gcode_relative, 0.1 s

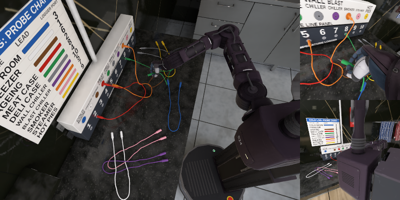R 398 -475 115, 40 18 -90, 18 -98 -11, 1, tips 15 29 90, 15 48 92, 5 38 53, -8 35 47, -18 35 43. Base. Camera 480 128 903, -5 -49 -87, -99 16 -3

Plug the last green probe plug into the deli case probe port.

G91 G1 X7.5 Y3.8 Z5.2 A2.9 B0.5 C-2.8 S0.0
M100 (thumb) 0.2 1.0 -0.9
M100 (index) 0.1 -1.0 -1.0
